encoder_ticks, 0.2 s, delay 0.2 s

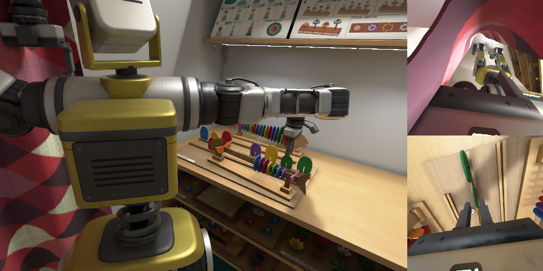R joints 95 94 -111 77 -87 74 125, 310 -620 100, 0 0 -100, -62 78 0, 20. L joints 17 133 36 130 157 -94 52, 186 212 433, 0 0 -100, 0 -100 0, 110. Torso joints 441. Base. Camera -441 -54 520, 90 -21 -38, -21 -98 3
3128,3114,782,2929,1061,2887,3466,20,2244,3561,2463,3531,3836,974,2637,110,441,0,0,2048

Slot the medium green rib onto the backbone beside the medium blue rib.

3106,3101,763,2918,1077,2849,3463,20,2244,3562,2463,3531,3836,975,2637,110,441,0,0,2048
